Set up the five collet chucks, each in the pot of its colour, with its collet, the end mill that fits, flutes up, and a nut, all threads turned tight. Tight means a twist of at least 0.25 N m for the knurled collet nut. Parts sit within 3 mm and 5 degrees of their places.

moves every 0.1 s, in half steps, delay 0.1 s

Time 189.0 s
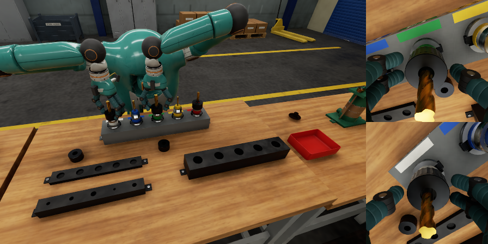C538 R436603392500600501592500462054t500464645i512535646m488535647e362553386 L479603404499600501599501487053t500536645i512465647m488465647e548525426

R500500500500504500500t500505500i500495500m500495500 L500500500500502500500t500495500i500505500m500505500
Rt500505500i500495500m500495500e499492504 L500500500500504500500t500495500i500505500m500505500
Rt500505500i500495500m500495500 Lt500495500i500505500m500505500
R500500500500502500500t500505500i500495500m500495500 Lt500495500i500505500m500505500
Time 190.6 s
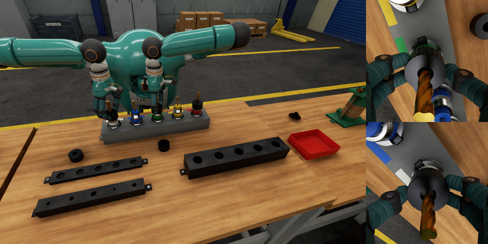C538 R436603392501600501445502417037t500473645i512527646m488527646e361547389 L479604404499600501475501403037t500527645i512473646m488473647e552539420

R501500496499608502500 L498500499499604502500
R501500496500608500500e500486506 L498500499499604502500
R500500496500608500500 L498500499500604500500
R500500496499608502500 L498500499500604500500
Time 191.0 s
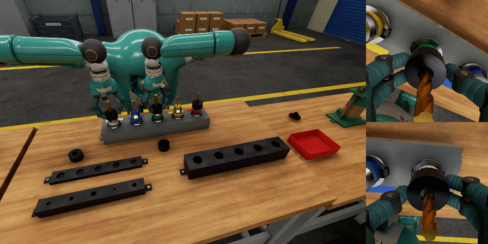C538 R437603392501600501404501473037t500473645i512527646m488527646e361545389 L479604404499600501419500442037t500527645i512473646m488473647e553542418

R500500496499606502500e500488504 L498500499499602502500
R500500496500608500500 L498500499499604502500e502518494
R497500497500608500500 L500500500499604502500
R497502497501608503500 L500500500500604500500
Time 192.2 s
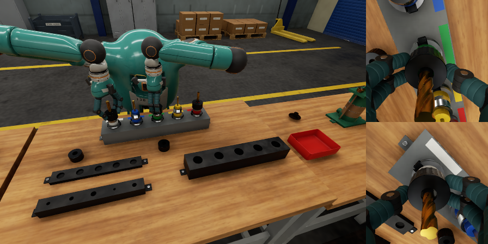C538 R436603391501600500556499583037t500473645i512528646m488527646e361538393 L479604404499600501516499599037t500527645i512473646m488473647e552556414

R497500501502608501500 L501502498500604500500
R497500501501600503500e502486505 L503502499500604500500
R497502501499562502500 L503502499502604501500
R497502501500522500500 L501502498500596500500
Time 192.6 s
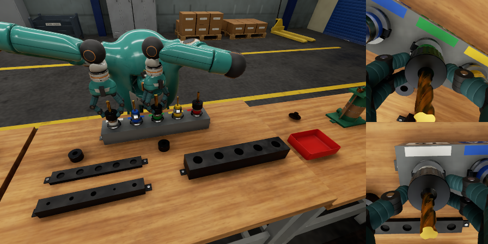C538 R436603391500600501598500520037t500473645i512528646m488527646e362535394 L479604404499600501587501550037t500527645i512473646m488473647e552562413

L501502498500560500500
hold
hold
hold
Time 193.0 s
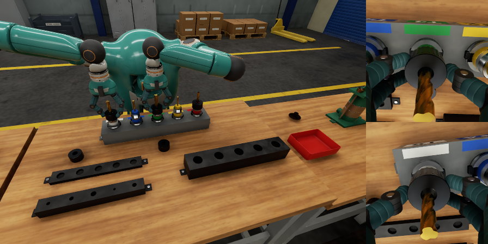C538 R436603391501600501598499518037t500473645i512528646m488527646e361535394 L479604404498600501597501525037t500527645i512473646m488473647e552564412

R498500499500498500500t500515495i500487497m500487497 Lt500485496i500512497m500513497
R498500499500496500500t500501500i500499500m500499500 L501500498501496498500t500501500i500501500m500501500
Rt500499500i500501500m500501500 Lt500501500i500499500m500499500
R500502500500490500500t500497500i500502500m500502500 L500502500500490500500t500502500i500497500m500497500
R500502500500456500500t500496500i500503500m500503500 L500502500500456500500t500503500i500496500m500497500
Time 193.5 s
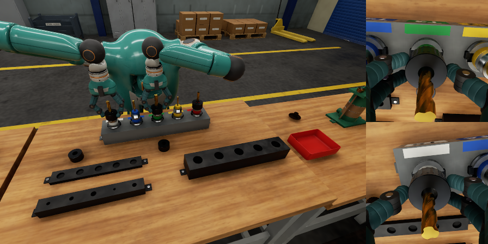C538 R436603391501600501598499522042t500471645i512531647m488530647e361535394 L479604404499600501596501528042t500530645i512471647m488471647e552563412

R500500500500418500500t500493500i500505500m500505500 L500500500501420498500t500506500i500494500m500494500e503480503
R501500498500400500500m500506500 L497500501501402498500t500506500i500495500
R501500498500394500500i500502500m500503500e500506496 L497500501500398500500t500503500
R501500498501394498500 L498500499500396500500
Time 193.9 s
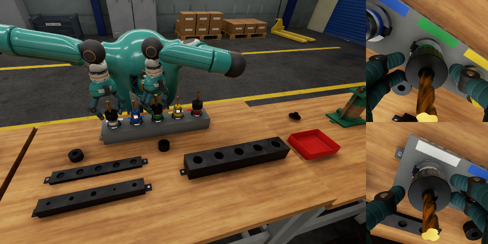C538 R436603391500600501560499580053t500465645i512535647m488535647e361538393 L479604404499600501556500583053t500536645i512466647m488466647e552559413

R503498499501396498500 L498498499500398500500
R503500499500394500500 L498500499500396500500e504478506
R502500501498394499500e501504496 L498500499500396500500
R502500501499392497500 L500500500500396500500
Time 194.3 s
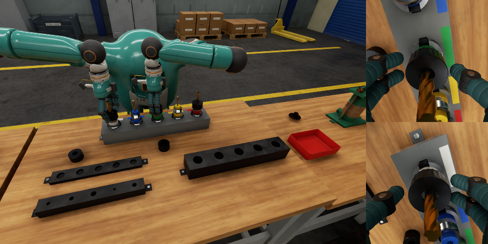C538 R436603391500600501484499599054t500464645i512535647m488535647e361540392 L478604404499600501481499598054t500536645i512465647m488465647e552555414

R502500501501394498500 L501498498500398500500
R502502501500396500500 L501500498501398498500
R502500501500394500500e502508494 L499500497501398498500
R501500503501394498500 L498500499500398500500e497472507
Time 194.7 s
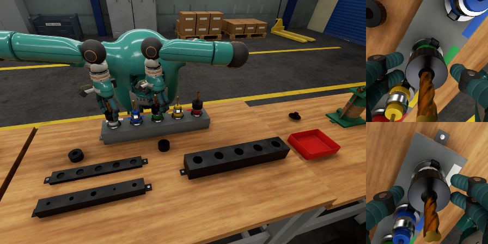C538 R436603391500600501424500565054t500464645i512535647m488535647e361542391 L478604404499600501423499564054t500536645i512465647m488465647e553552415

R501500503501394498500 L500500500498396499500
R499500502498394499500 L503500499500396500500
R500498500498394499500e499506497 L501500498500396500500
R500500500501394498500 L501500498501398498500
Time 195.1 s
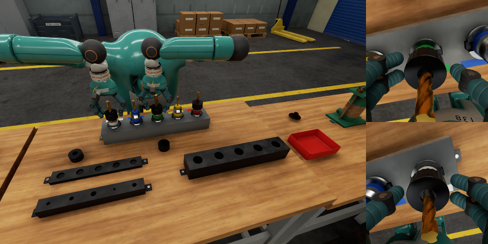C538 R436603391501600501401501490054t500464645i512535647m488535647e361544389 L479604404499600501400499490054t500536645i512465647m488465647e553547417

R499500502501394498500 L502498501500398500500
R499500502500394500500e500508496 L502500501500398500500e500474511
R499500502500394500500 L502500501500396500500
R500500500500394500500 L503500499501396498500
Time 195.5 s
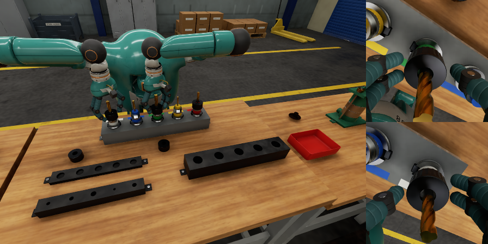C538 R436603392500600501439501421054t500464645i512535647m488535647e361546389 L479604404499600501436500423054t500536645i512465647m488465647e553542418

R498500499499394497500 L502500501501396498500
R498500499499394497500e496508499 L500498500500398500500e493472512
R497500501500394500500 L499500502500396500500
R497498501500394500500 L501500503500396500500
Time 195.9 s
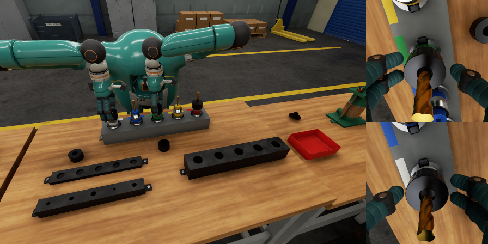C538 R436603392501600501524501403054t500464645i512535647m488535647e361550388 L479604404499600501519501402054t500536645i512465647m488465647e552535421

R498500499500394500500e499508497 L502500501500398500500
R499502497500392500500 L500500500501396498500
R500500500501402498500 L499500502501398498500
R500500500501440498500 L499500502500398500500
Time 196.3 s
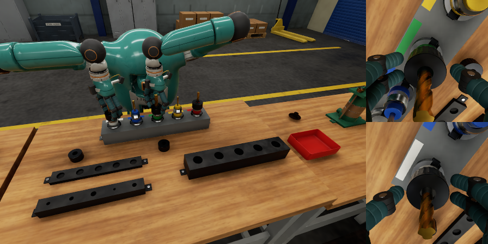C538 R436603392500600501581500442054t500464645i512535647m488535647e361551387 L479604404499600501577501436054t500536645i512465647m488465647e551531423

R500500500500478500500 L499498502500404500500e490470515
L499500502500440500500
L500500500500480500500
hold
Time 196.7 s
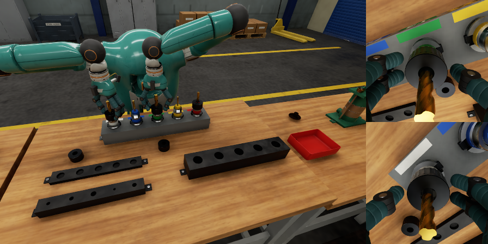C538 R436603392501600501590500457054t500464645i512535647m488535647e361553387 L479604404499600501599501487054t500536645i512465647m488465647e549525426

hold
R500500500500502500500t500505500i500495500m500495500 L500500500500502500500t500495500i500505500m500505500
R500500500500504500500 L500500500500504500500
Ri500495500m500495500 Lt500495500i500505500m500506500
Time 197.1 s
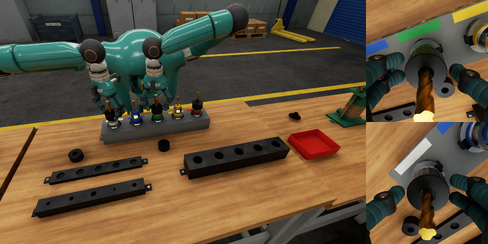C538 R436603392501600501590500456049t500467645i512533647m488533647e361553387 L479604404499600501599502486049t500534645i512467647m488467647e549525426

Rt500504500i500495500m500494500 Lt500495500i500505500m500506500
Rt500504501i500495500m500494500 Lt500495500i500505500m500506500
R500500500500508500500t500501501i500499500m500494500 L500500500500508500500t500501500i500505500m500501500
R500500500500542500500t500510498i500492498m500492498e499492504 L500500500500542500500t500494499i500504499m500505499
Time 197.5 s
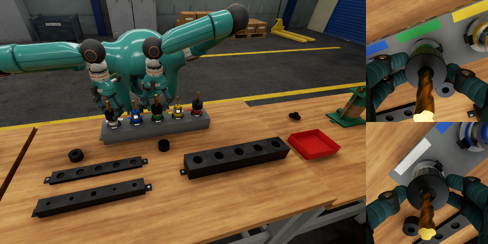C538 R436603392501600501589500453042t500470646i512529647m488528647e361553387 L479604404499600501599502483041t500530646i512472647m488471647e549526425

R499500502499580502500t500522492i500483495m500484495 L501500498500578500500t500482495i500513497m500514496
R499500502499600502500t500530487i500477492m500477492 L501500498500596500500t500471489i500520493m500522492
R502500501500606500500e500482506 L501500498500602500500t500470488i500523492m500524492
R502500501500606500500t500530487i500475492m500476491 L501500498499604502500t500470488i500524492m500525492
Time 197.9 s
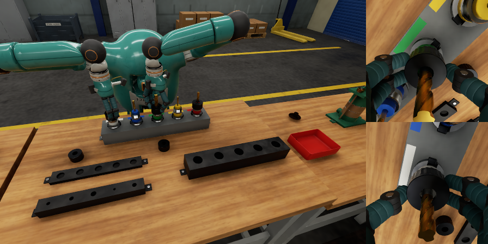C538 R436603392500600501547501412038t500472645i512527646m488527647e361551387 L479604404499600501573502432038t500527645i512473646m488473647e550530423

R503500499502606501500m500476492 L501500498499602502500
R503500499502608501500t500529488 L499500497500604500500
R503500499500606500500e500484504 L499500497500604500500i500524492e501520492
R503500499500606500500 L499500497499602502500
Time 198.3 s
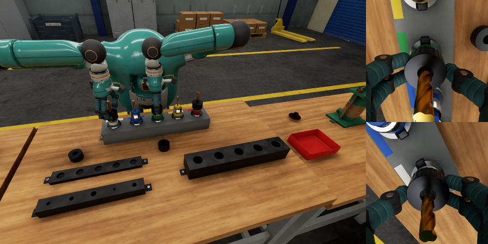C538 R436603392501600501469501405037t500472645i512527646m488526646e361549388 L479604404499600501504501400037t500527645i512473646m488473647e552536421

R503500499500606500500 L499500497499604502500
R501500496502608501500 L499500497500604500500
R501500496502608501500e502486505 L499500497500604500500
R501500496499606502500 L499500497499604502500e498518493
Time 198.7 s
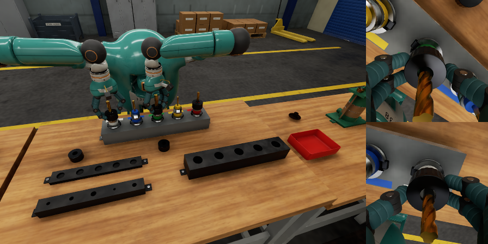C538 R436603392501600501410501457037t500472645i512527646m488526646e361546389 L479604404499600501432500426037t500527645i512473646m488472647e552541418

R501500496499606502500 L498500499499604502500
R500500496500606500500 L498500499499604502500
R500500496500606500500e497484507 L501500498500604500500
R500500496500608500500 L501500498500604500500
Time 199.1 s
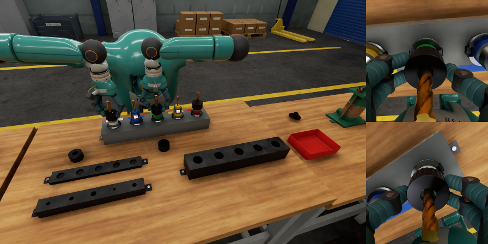C538 R437603392501600501406500535037t500473645i512527646m488527647e361544390 L479604404499600501400499496037t500527645i512473646m488473647e553546417

R498500495500606500500 L498502499499602502500
R497500497501606503500 L498502499499602502500
R497500497501608503500e500486506 L500500500500604500500e500516496
R497500497499606502500 L500500500500604500500
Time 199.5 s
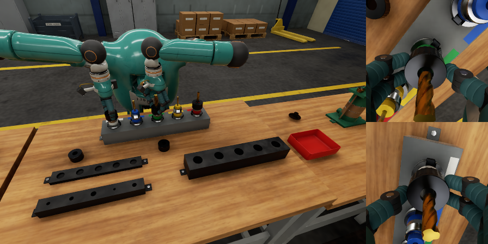C538 R436603391500600501461499592037t500473645i512527646m488527647e361541391 L478604404499600501427499568037t500527645i512473646m488473647e553552415

R496500499499606502500 L500502500500604500500
R496500499500606500500 L500502500502604501500
R496500499500606500500e499488508 L500500500502604501500e500516496
R496500499501606503500 L501500498499604502500
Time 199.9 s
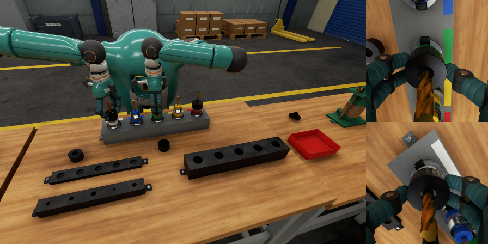C538 R436604391501600501539499592037t500473645i512527646m488527647e361539392 L479604404499600501497499600037t500527645i512473646m488473647e552556414

R496500500501606503500 L501502498499602502500
R497500501499606502500e500488506 L500502500500602500500
R497502501499600502500 L501502498500604500500
R497500501500562500500 L501500498500606500500e497514497
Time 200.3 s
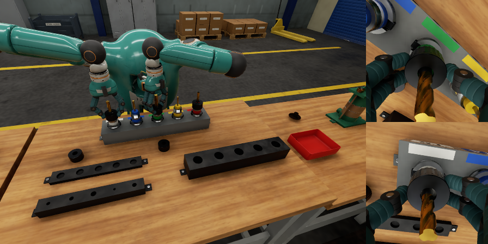C538 R436604391500600501593499536037t500473645i512527646m488527647e361536393 L479604404499600500568501573037t500527645i512473646m488473647e552560413

R498500499500522500500 L501502498501596498500
L501502498501560498500
L500500500500522500500
hold
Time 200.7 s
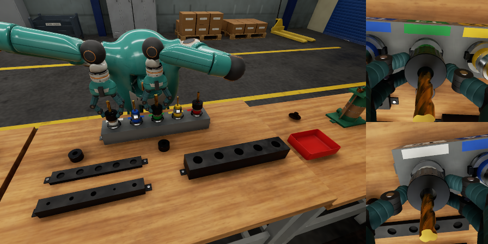C538 R436604391501600501598499518037t500473645i512527646m488527647e361536394 L479604404499600500597501525037t500527645i512473646m488473647e552563412

hold
R498500499500498500500t500515495i500487497m500487497 L500502500501498498500t500485495i500513497m500513497
R498500499500496500500t500499500i500499500m500499500 L500502500501496498500t500501500i500501500m500501500
Rt500498500i500501500m500501500 Lt500501500i500499500m500499500
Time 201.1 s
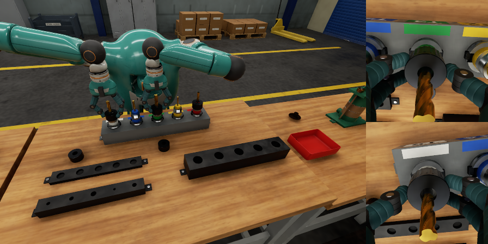C538 R436604391501600501598499519038t500472645i512528647m488527647e361536394 L479604404499600500597501526038t500528645i512473646m488472647e552563412

R498502499500490500500t500498500i500502500m500502500 L500502500500492500500t500502500i500497500m500497500
R498502499500456500500t500497500i500503500m500503500 L500500500500458500500t500503500i500496500m500497500
R500500500500420500500t500494500i500505500m500506500e499504497 L498500499500420500500t500506500i500494500m500494500
R500500500500402500500i500505499m500506499 L498500499500404500500t500506500
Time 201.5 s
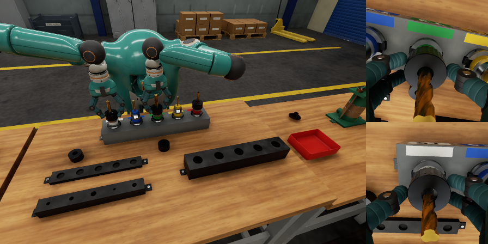C538 R436604391501600501587499549047t500468645i512532647m488532647e361537393 L479604404499600501583501555047t500532645i512468647m488468647e552562413

R501500498500396500500i500503500 L497500501500398500500t500504500e500476504
R501500498500394500500i500501500m500501500 L497500501500396500500m500499500
R503500499501396498500e500508496 L498498499500398500500
R503500499501394498500 L500500500500396500500
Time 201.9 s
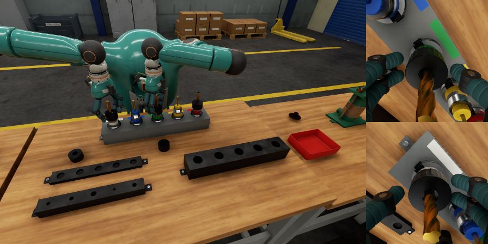C538 R436604391500600501535499594054t500465645i512535646m488536647e361539392 L479604404499600501530500595054t500536645i512465647m488465647e552558413

R502498501498396499500 L498498499500398500500
R502500501498394499500 L499500497500396500500
R502500501501396498500e501506496 L499500497500398500500e502476505
R502500501501396498500 L501500498500398500500
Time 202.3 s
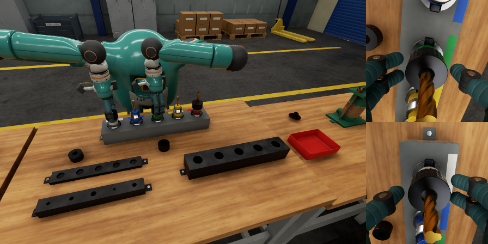C538 R436604391501600501457500591054t500465645i512535646m488535647e361541391 L478604404499600501454499589054t500536645i512465647m488465647e552555414

R502500501500394500500 L500498500500396500500
R499500502500396500500 L500500500500398500500
R502500501499396497500e499506497 L501500498500398500500e500476504
R500500500499396497500 L501500498501398498500
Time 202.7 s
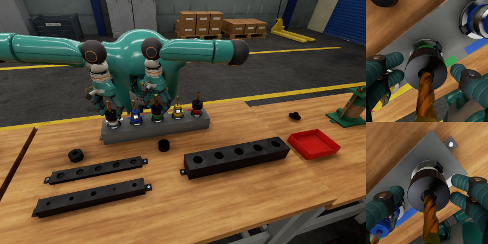C538 R436604391501600501406500533054t500465645i512535646m488535647e362543390 L479604404499600501405498531054t500536645i512465647m488465647e553550416

R499500502500394500500 L501500498501396498500
R499500502500394500500 L501500498500396500500
R499500502501396498500e498506499 L501500498500398500500e501474509
R499500502501396498500 L502500501500398500500
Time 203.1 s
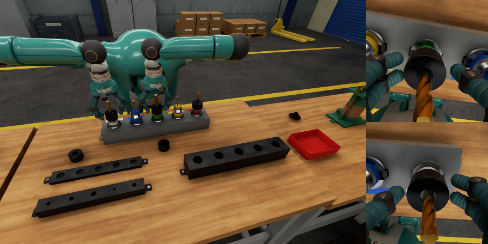C538 R437603391501600501411501455054t500465645i512535646m488535647e362546389 L479604403499600501411499454054t500536645i512465647m488465647e553545417

R499500502498396499500 L501498503500398500500
R500500500498396499500 L502500501501398498500
R500500500500396500500e499508497 L503500499501396498500e496474509
R497500501500396500500 L500500500500396500500
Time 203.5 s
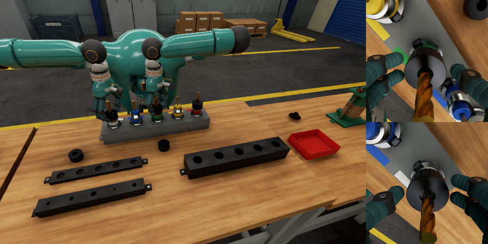C538 R436604392500600501479501402054t500465645i512535646m488535647e362548388 L479604403499600501479501402054t500536645i512465647m488465647e552539420

R497500501501394498500 L501498503500398500500
R498500499501394498500e498508499 L501498503501398498500
R498500499500394500500 L502500501501396498500
R498500499500396500500 L500500500498398499500e491470514
